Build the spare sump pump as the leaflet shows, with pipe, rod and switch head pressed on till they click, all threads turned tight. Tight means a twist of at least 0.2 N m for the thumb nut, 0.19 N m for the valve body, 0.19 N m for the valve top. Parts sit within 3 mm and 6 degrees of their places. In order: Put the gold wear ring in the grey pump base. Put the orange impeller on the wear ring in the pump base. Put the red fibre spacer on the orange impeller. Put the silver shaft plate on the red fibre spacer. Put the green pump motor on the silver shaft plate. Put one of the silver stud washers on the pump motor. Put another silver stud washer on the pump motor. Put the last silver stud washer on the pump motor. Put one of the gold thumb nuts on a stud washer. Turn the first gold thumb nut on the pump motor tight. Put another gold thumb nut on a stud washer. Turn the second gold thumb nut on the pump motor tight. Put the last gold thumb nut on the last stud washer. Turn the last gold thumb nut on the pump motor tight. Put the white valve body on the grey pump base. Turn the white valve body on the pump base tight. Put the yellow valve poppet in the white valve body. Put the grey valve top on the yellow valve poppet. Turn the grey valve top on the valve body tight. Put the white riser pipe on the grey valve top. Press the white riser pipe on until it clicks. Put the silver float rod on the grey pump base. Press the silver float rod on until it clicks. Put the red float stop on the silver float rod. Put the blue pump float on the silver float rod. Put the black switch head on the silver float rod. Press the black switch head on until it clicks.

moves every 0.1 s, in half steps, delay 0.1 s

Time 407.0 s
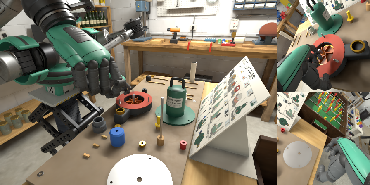C526 R482541321496600504582506443025t516519606i517575607m506543574r490540566l479539560e390532332 L478587422503600501400503499024t516481607i517426606m506457574r490460565l479461559e496514487

R540592470505540507500 L520496420499544496500t501500500i500499501m500500501r500500501l500500501e496498486
R540588470505538505500 L526500405497552496500e502518484
R537592474505536505500 L526506401497554494500t500502500e503522481
R535592475505536505500 L523506399495554495500
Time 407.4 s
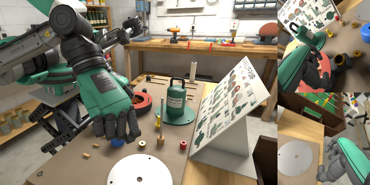C526 R491561315492599511562513423025t516519606i517575607m506543574r490540566l479539560e398537332 L483588402506600499406506534024t517480607i517426607m506457574r490460566l478461560e496516483

R534590473507536503500 L525504399495554495500
R534590473507534503500 L525502399495554497500e499520482
R533592475507534503500 L525500399493554497500e497518478
R531590477507534503500 L525500399491554497500e496524474
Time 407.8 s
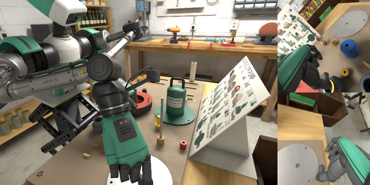C526 R499581309493598518539520410025t516519606i517575607m506543574r490540566l479539560e408542336 L489588380508600494427510568025t517481606i517425607m506457574r490460566l478461560e495520478

R527590480505530503500 L523504399491552497500e495534468
R524576482504526499500 L521504398491550497500e488532459
R513558490502518500500 L519510398493548497500
R503534495502510500500 L516518401493544497500e478564445
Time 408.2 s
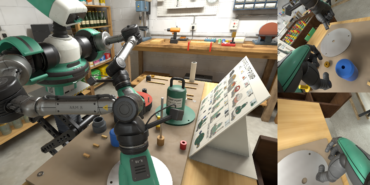C526 R504598306495597523521524405025t516519606i517575607m506543574r490540566l479539560e417547340 L494589358506599488457514589025t517481606i517425607m506457574r490460566l478461560e492527469

R500514500 L513532413492538499500e476588447
R500502500 L510544430494530501500e469596454
L506544459496520501500e473576470
L502536484496510501500e486552486
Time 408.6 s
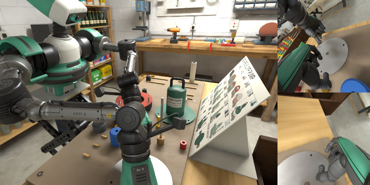C526 R504600306496597524519525405025t516519606i517575607m506543574r490540566l479539560e418548340 L497597343503599484479516596025t517481606i517425607m506457574r490460566l478461560e486544459

L501520496e495528497
hold
hold
hold
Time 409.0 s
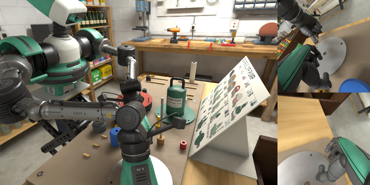C526 R504600306496597524519524405025t516519606i517575607m506543574r490540566l479539560e418548340 L497600343502598483480517597025t517481606i517425607m506457574r490460566l478461560e486548458

R498508500 L500506500
R498516502 L498516500
R498524502 L498526500500502498500
R496528503 L498530502
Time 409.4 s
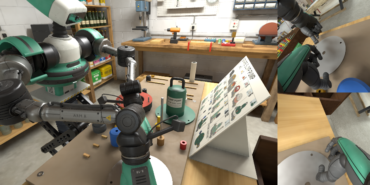C526 R504603306496597524519524405025t516519606i517575607m506543574r490540566l479539560e417550340 L497603343503598483481518597025t517481606i517425607m506457574r490460566l478461560e485550458

R496524503 L498526502e496524501
R498516502498502498500 L500518500e494524499
R499510506 L500508498e495514495
R498508510 L501506494
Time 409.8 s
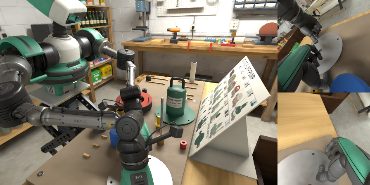C526 R503606307497597523519523404025t516519606i517575607m506543574r490540566l479539560e416551340 L497607343503598483481518597025t516481606i517425607m506457574r490460566l478461560e484553458

R498508514 L502504488
R496508517i500498501 L504506483t500499500
R496508517 L504506483
R496508517 L504506483
